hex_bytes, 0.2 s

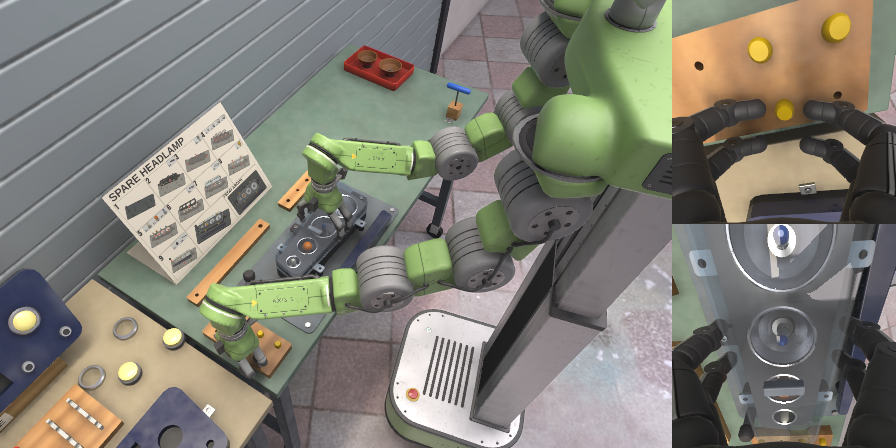R -26 1012 785, 0 100 0, 83 0 -56, 100, tips 18 -58 147, 18 58 147, -18 55 147, -18 -56 147. L -208 1081 447, 0 100 0, 68 0 -73, 30, tips 19 23 131, 18 -23 131, -18 -23 130, -18 23 131. Base. Camera 1094, 0 79 61, 100 0 0

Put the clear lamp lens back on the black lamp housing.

8057F880F80080080053E800800800800800800800800800800800800800800800800800800C1E800800800800800800800800800800800800800800800
